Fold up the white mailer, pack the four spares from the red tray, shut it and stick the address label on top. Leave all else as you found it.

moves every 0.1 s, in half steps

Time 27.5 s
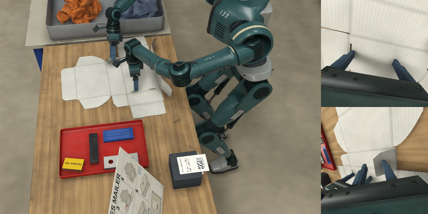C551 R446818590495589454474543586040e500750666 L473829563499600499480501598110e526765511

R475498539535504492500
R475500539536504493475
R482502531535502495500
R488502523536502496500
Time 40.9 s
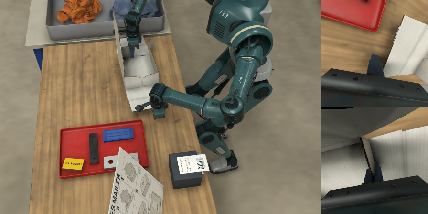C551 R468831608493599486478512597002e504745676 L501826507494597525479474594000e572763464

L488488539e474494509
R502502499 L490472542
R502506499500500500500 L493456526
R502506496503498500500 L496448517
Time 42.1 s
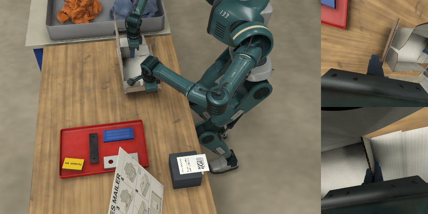C551 R468831608490599496480501598002e502743671 L492806526494597525479474594000e556758470

R503522500505498496500 L478478555
L475476555499500506515
L465482545497500515500
L462492539495500522530
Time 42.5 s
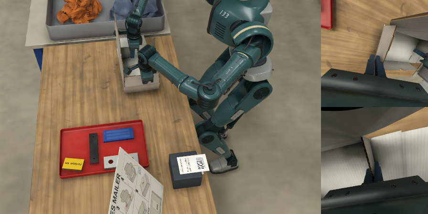C551 R468831608489599498480500598002e502743670 L487801537490597524480474595009e549757475

L472498541495500525500
L482502541495500528527
L486508540495500528500
L487518534500502528524e503506497
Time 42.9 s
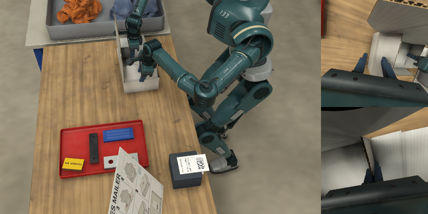C551 R468831608489599498480500598002e502743671 L483801545471594519485475596045e547757477

Re497504490 L486528530508504532500e518520487
L488536526514508530500
L489540527515510527500
L489540525511508522500
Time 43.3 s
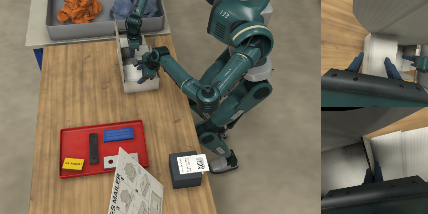C551 R468831608489599498479499598002e502742670 L480807550452583528495466594060e551763475

L493538519503504516500
L496538511496500508495
L499534506490496500500
L502532499483490496492
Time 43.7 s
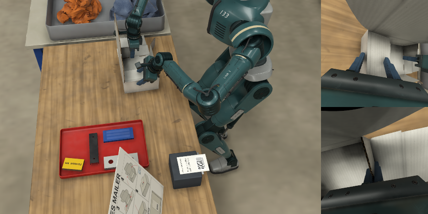C551 R468831608489599498479499598002e502742670 L479814553446580527498467595055e551767476

L505532496482488494500
L507534496478488492497
L507538489474484490500
L505538488468482490500
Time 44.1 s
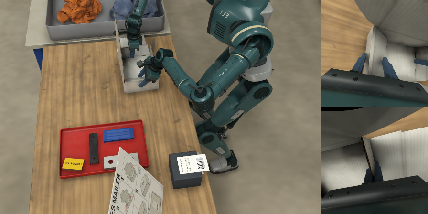C551 R468831608489599498480499598002e502742670 L481819552447584508488483598047e545768482

L505534488467480491500
L504526492468480493500
L499516496471482493500
L497510500479488494460
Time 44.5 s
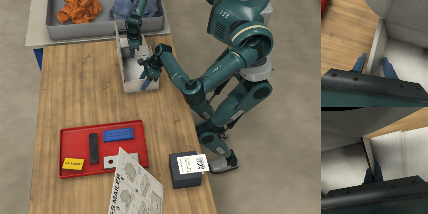C551 R468831608489599498480499598002e502742670 L482824551452586482474506597047e537769492

L497506497492496496460
L498506491504502499460
L497504497511506501490
L498504494508506501490
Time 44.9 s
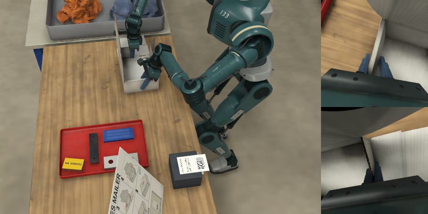C551 R468831608489599498480499598002e502742670 L482824549452586484475504597027e538769490

L498504494507506499490
L499502493506504501490
L498502494502500499490
L499502496497498497491
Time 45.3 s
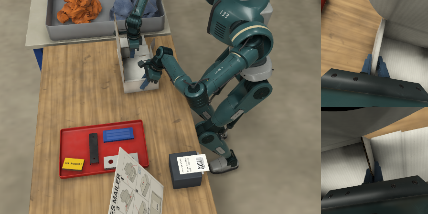C551 R468831608489599498480499598002e502742670 L482824549450586490478498598016e540769487

L497502497497498497492
L497504497496500498493
L499504498496500498493
L497504500497498497494
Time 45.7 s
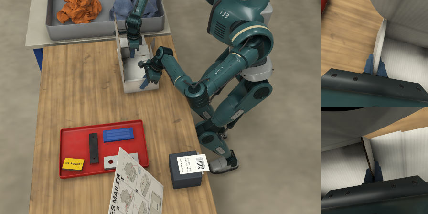C551 R468831608489599498480499598002e502742670 L482824548450586490479499598009e541769486

L497504503499498498495
L497504503499498498495
hold
hold
L497510503500498497507
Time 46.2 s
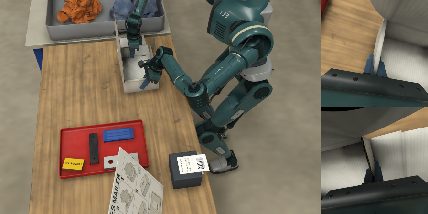C551 R468831608489599498480499598002e502742670 L482824548450586489479500598009e541769487

L497518503
L497526503
L497530500
L497534500
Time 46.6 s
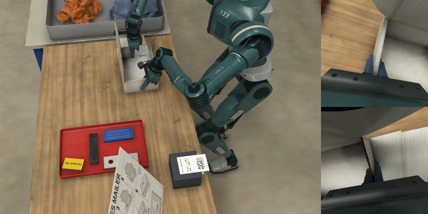C551 R468831608489599498480499598002e502742670 L482826548451586489479500598010e541769487

L498536501
L498532501
hold
hold
R503514500 L499516498
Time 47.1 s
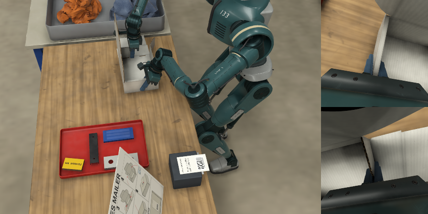C551 R468831608489599498480499598002e502742670 L482827548451587490479500598010e541770487

R504508499 L502506493
R509506480501496494500 L510504474500496500500
R514506457501494494500 L519504453498494501500
R516506445500494497500 L522504442498492501500
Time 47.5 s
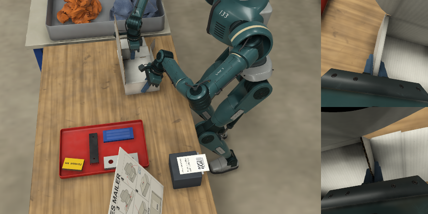C551 R469831603490599498478499597002e501742667 L484827544452587489478499597010e544769483

R515508443500494497500 L522504442498492501500
R514508444500494497500 L521504444498492501500
R514508444500494497500e492504450 L521504444498492501500
R515508443500494497500 L522504442498492501500
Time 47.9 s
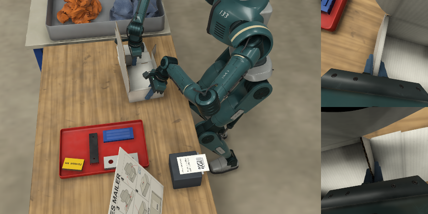C551 R472831592490599498474499596002e499743657 L489827533452587488474499596010e552768475

R515508443500494497500 L522504442498492501500
R515508443500494497500 L522504442498492501500
R513508447 L521504447
R510508465 L512504464498494501500
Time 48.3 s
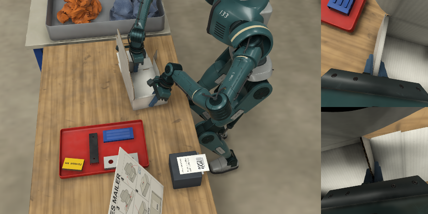C551 R474831580490599498470499595002e498745648 L494827522453587486470499595010e561766469

R505508488500498497500
hold
L499504496
R503506500500500497514 L499506496498498501490
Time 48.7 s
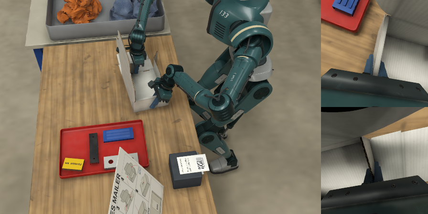C551 R475831579490599497470499595002e498745646 L494827521453587486470499595010e562765468

R503504500 L499512496
R505498503 L500520497
R525484511501500494500 L500522497
R545466523501502494484e503466529
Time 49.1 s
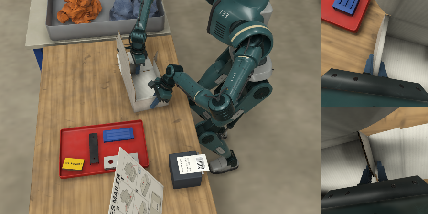C551 R477830580492600498470500595016e498744648 L494827521453587485470499595009e562766468

R546448543502502493500
R537432560504500492500
R540424560504500489500
R555426551502500490500
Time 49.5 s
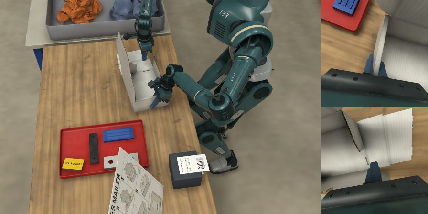C551 R487816591497600499471500596000e501735660 L494827521453587485470500595009e562766468

R573450535502500493500e519460544
R588480521
R592516504
R587544492
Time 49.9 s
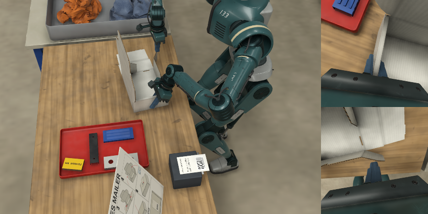C551 R504811596499600500471500596000e503729666 L494827521453587485470500595009e562766468

R555576491
R514592501502500499500e485544476
R467574520e494536505
R434542534e503522532
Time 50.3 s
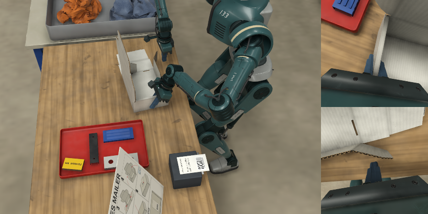C551 R509827597500600500471500596000e501737663 L494827521453587485470500595009e562766468

R412516529e505512527
R404506510
R407500476
R415500448
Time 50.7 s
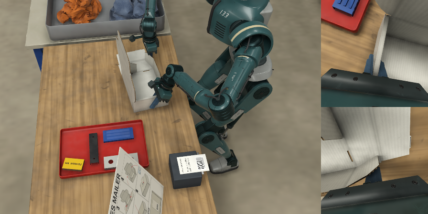C551 R490829598500600500471500596000e501740665 L494827521453587485470500595009e562765468

R442500424
R470500411500500500500e489514415
R504502408502500493500e494512409
R532504413504500486500
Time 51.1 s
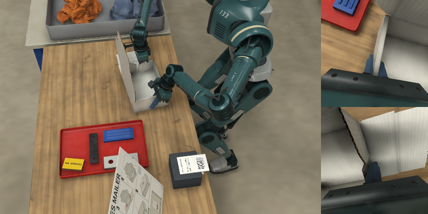C551 R483829581502600501471499596000e498743648 L494827521453587485469500595009e562766468

R560504435504500486500
R570504460502500490500
R547502482501500494500
R513502494499500498500
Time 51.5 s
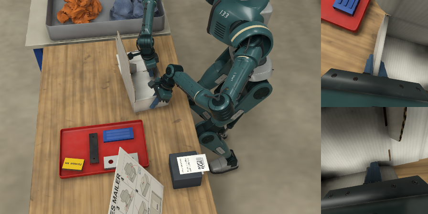C551 R495829572510599503471500596000e499745639 L494827521453587485469500595009e562766468

R469500510491500505500
R440498524485500510500
R433494548479502509500e498494579
R441492567475502505500e503496601
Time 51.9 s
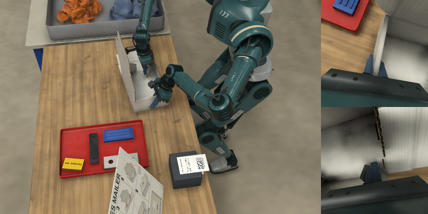C551 R486829577505600493471508595000e498745649 L494827521453587485469500595009e562765468

R447494583476500499500e512506615
R450496593478500495500e521516616
R458498597482500494500e527514605
R465500602489500496500e531510594
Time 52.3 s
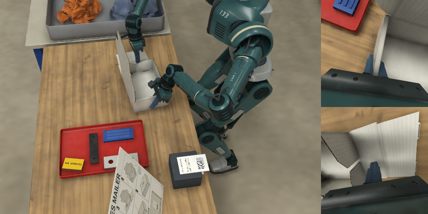C551 R476827596507597477472523593000e502747672 L494827521453587485469500595009e562766468

R475502601495500497500e532504580 Le498504501
R482504603499500498500e536502574
R485504604503500500500e538500567
R487504597504500502500e534500557
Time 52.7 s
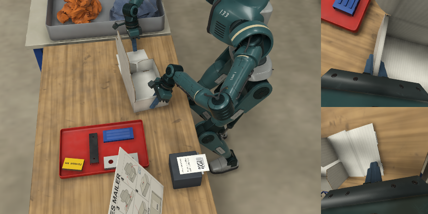C551 R472827618507597475472526592000e510747688 L494827521453587485469500595009e562764468

R493506560e521500532 Le501514502
hold
R497502500
hold
